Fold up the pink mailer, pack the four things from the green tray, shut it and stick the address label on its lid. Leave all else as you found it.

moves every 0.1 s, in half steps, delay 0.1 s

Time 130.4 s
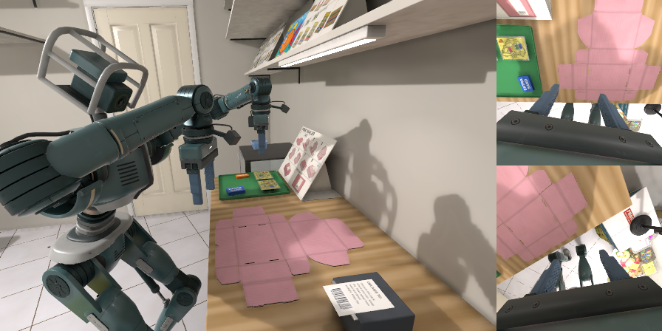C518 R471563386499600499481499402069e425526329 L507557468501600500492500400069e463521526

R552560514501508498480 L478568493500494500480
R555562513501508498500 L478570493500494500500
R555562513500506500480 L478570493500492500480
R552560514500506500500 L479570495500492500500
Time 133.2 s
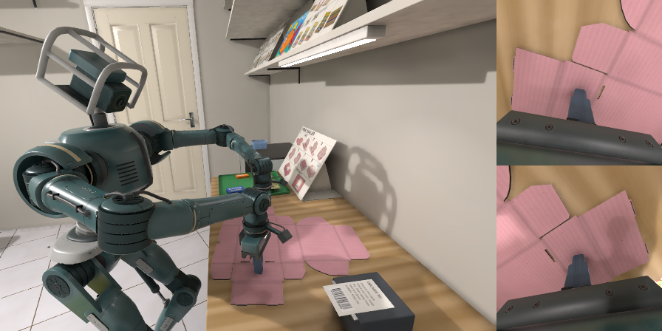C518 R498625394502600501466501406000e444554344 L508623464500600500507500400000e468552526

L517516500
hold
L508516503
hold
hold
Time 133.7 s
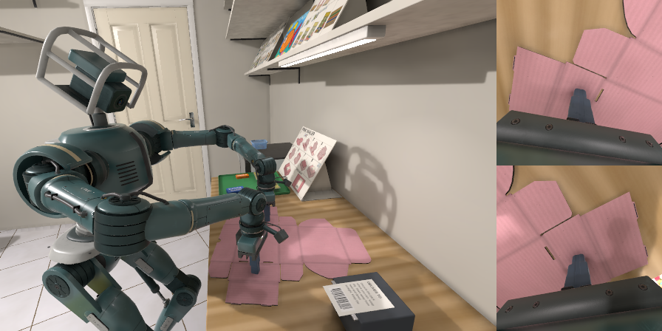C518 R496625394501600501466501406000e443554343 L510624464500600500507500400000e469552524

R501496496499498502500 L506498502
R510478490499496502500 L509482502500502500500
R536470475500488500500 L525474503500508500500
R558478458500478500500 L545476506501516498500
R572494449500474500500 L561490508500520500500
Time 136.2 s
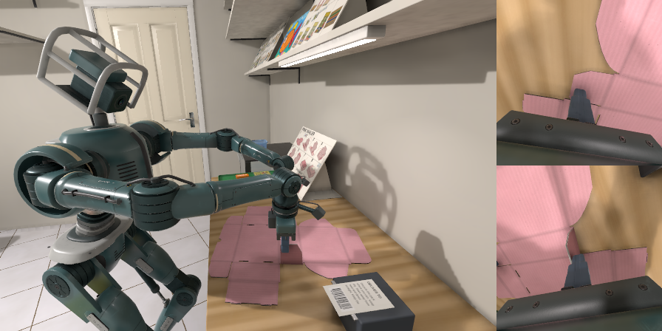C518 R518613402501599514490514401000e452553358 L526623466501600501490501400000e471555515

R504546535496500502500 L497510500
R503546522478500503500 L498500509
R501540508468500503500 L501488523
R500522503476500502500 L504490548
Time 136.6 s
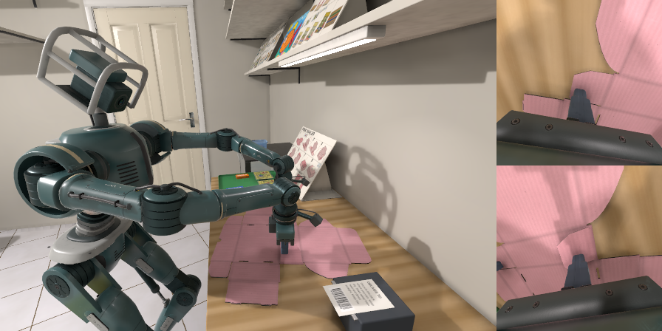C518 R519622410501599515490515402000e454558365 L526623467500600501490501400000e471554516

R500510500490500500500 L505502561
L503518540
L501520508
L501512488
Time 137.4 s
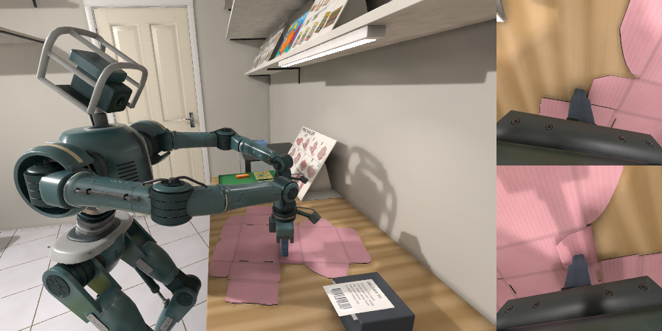C518 R519624410501600504490504401000e455557370 L527624474501600501491501400000e470555520

L499478482
L498464479
L497454470
L496452455
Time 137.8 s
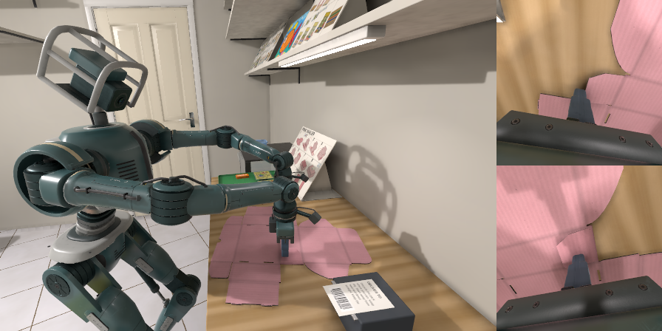C518 R519624410501600503489503401000e455556370 L526620472501600502491502400000e470552519

L495458439494502501500
L493476428484502501500
L492498420473502503500
L491526424466502505500
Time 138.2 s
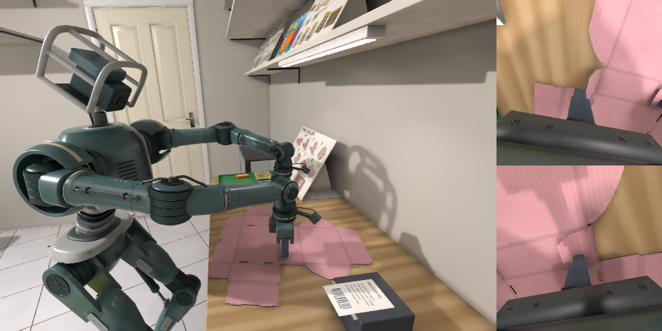C518 R519624409501600503489503401000e455556370 L526609462501600498491498400000e471547515

R498512506 L495536436468500503500
L497538453
R498508503504498501500 L499544464503500500500
R498490496520498500500 L499544477524500498500
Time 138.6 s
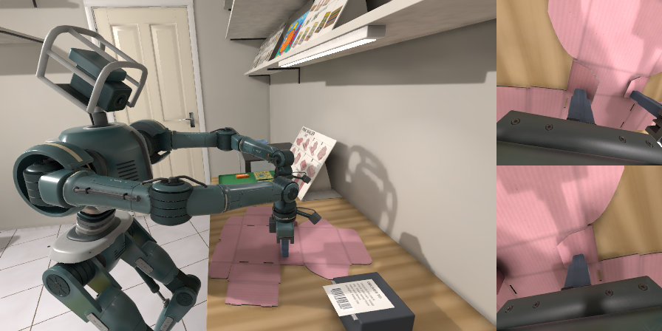C518 R519624410501600503489503401000e455556370 L524616448498598478490478403000e471554512

R498468486534500498500 L500538490534500498500
R498452466 L500520497524500498500
R496452455503500500500 L499508502506500499500
R497464450486498502500 L500492510482500501500
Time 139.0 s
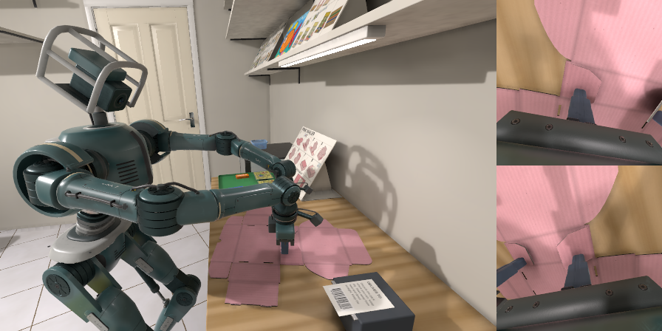C518 R519618406502598519490519402000e452556360 L524622445500600496490496401000e472555500

R496476448478500503500 L501470518468500503500
R495488466483500503500 L503452532
L504452545497500500500
R500500497 L505464551514500498500
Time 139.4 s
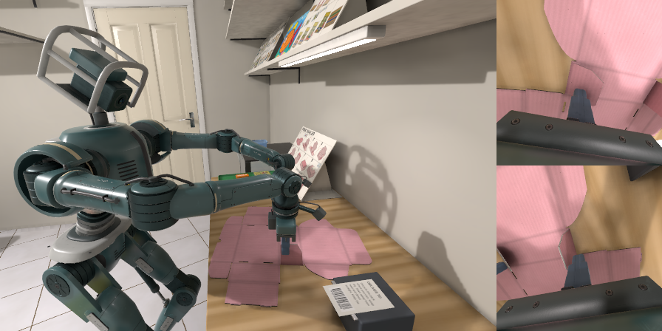C518 R518612397501600508490508401000e451551357 L524617449499598482490482402000e472554511

R501500498 L505476554521500498500
L504486535516500499500
hold
hold
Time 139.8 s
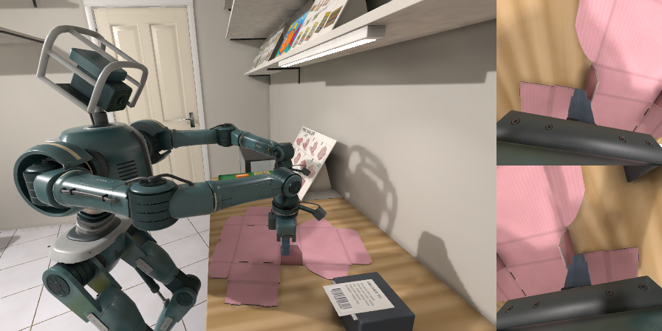C518 R518612396500600507490507401000e451551357 L525611459500600492490492401000e471549515

hold
hold
hold
L498502499
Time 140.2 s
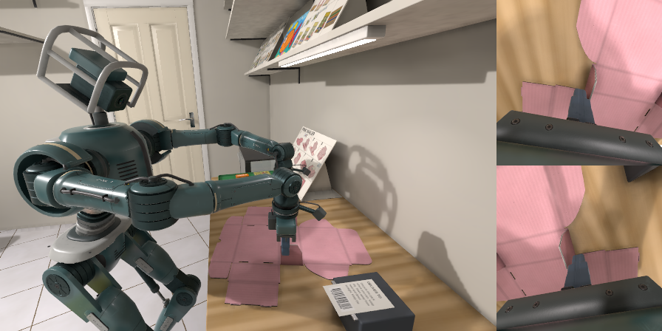C518 R518612396500600507490507401000e451551357 L525611459500600493490493401000e471549515

L498504499
hold
hold
hold
R475500487494500501500 L477498515504500501500
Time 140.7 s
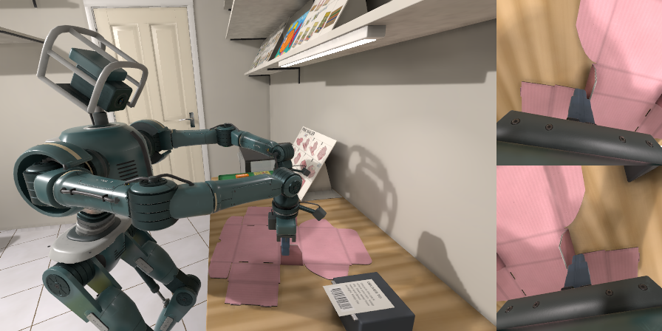C518 R518612396500600507490507401000e451551357 L525611459500600493490493401000e471549515

R447500471490500500500 L450500530510500500500
R420504463490500500500e461480424 L424504536510500500500e482480561
R399510462492500501500 L402510532507502500500
R388518467 L392516525
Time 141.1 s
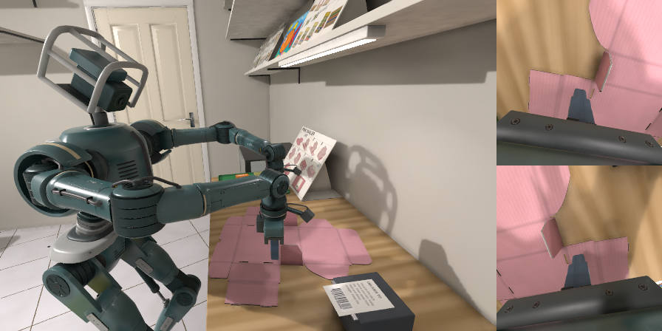C518 R507613391501600502490502401000e446548347 L515612464500600498490498401000e469547523

R386522473 L391520516
R392526478 L394524512
R403528480 L406528510
R432534487 L437534508
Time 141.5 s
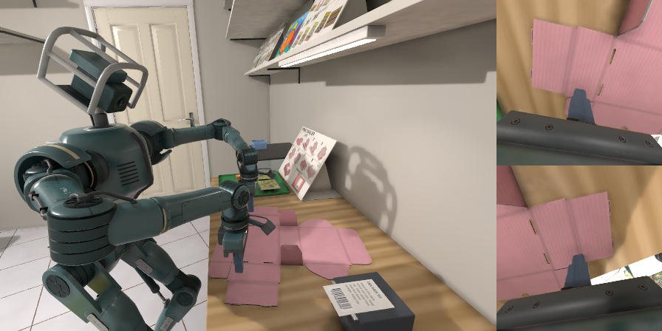C518 R483617385501600500490500400000e433549331 L492616468501600500489500401000e464547537

R459540492499502502500 L464538505
R484536498 L486534502
R496528499 L494528501
R501514506 L500514500
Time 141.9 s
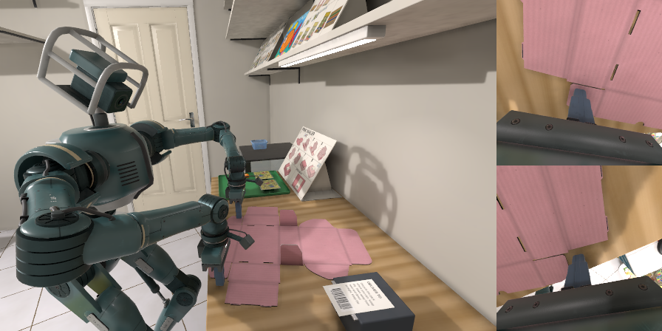C518 R473625383500600500489500401000e428552326 L483623469500600500489500401000e462550540

R502506514 L500512500
R502504524
R503500527
R503490520e510490507
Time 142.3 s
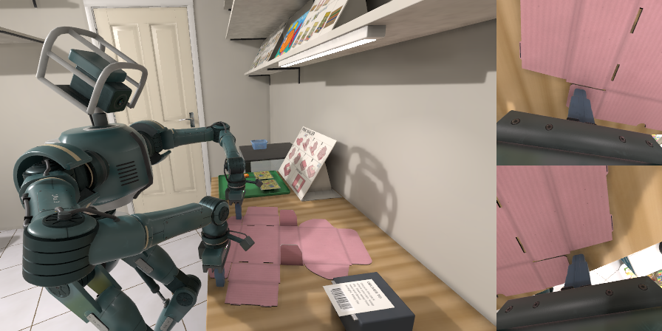C518 R473626385500600499489499401000e429552328 L483624469501600500489500401000e462550539

R503476510
R502462514
R503456522
R506454539 L500512500500500500500
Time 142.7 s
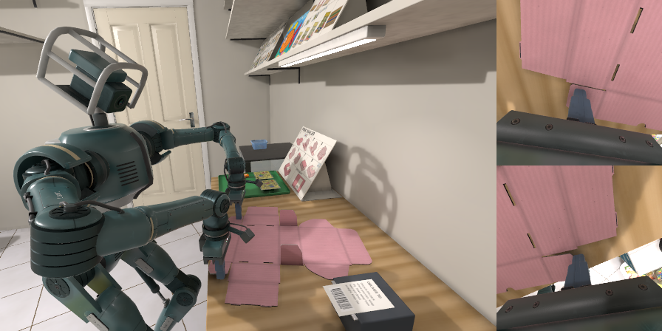C518 R473621388500600499489499401000e431550329 L483624469500600500489500401000e462550539

R507456555506498499500
R508472570516498499500
R509494576524498498500
R509516569532500497500
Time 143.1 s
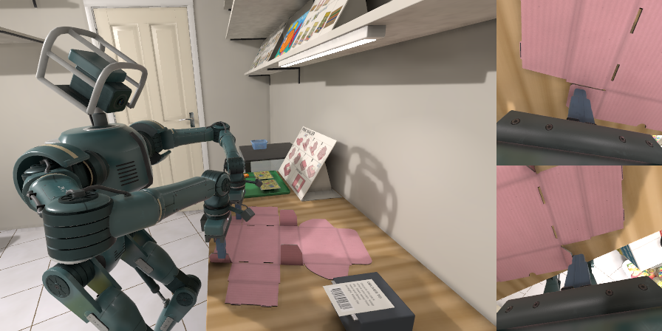C518 R474612398500600503490503401000e435547333 L483624469501600500489500401000e462550539

R508528560534500495500
R506540546517500497500
R505544536494500501500e531510535 L499510502
R503544522478500503500 L500498510
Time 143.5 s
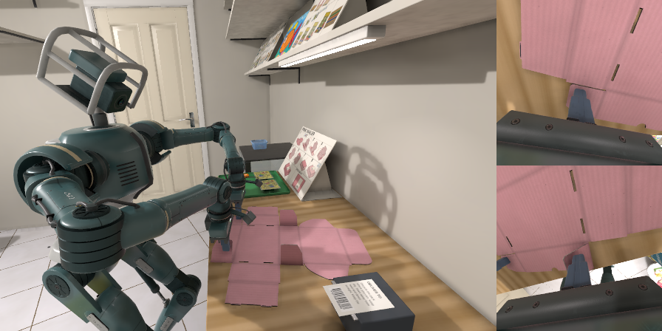C518 R475618411502598522490522403000e437553335 L483624469501600500489500401000e462550539

R503536510468500503500 L502488524
R500520503476500502500 L506490546
L508502560
L505516541
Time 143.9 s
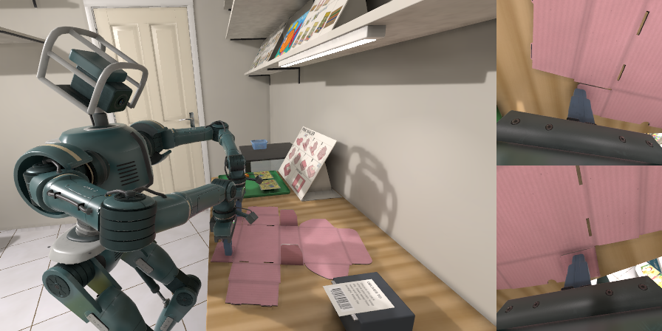C518 R476624414501600504490504401000e445552345 L483622475501600500489500401000e459549544

L501520508
L500512487
L498506479e516496482
L499504472
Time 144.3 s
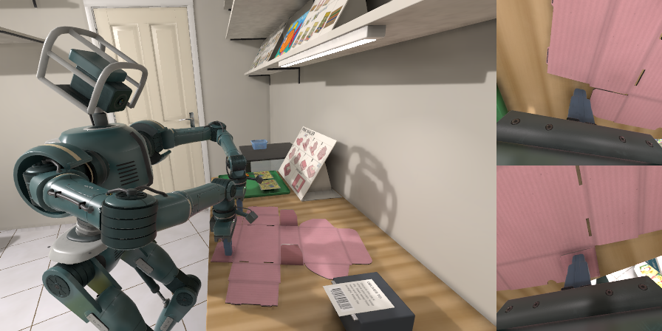C518 R476624414501600503490503401000e445552345 L484624480501600500490500401000e457550547

L497502468
L498492476
L498478479
L499462477
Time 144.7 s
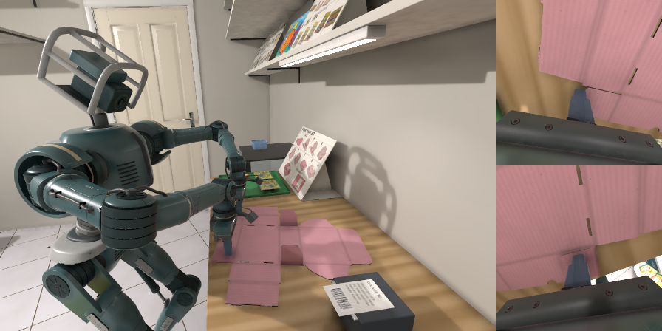C518 R476624413501600503490503401000e445552345 L483624476501600502490502401000e460549544

L497454470
L496452455
L494458441494500501500
L495476426484500501500
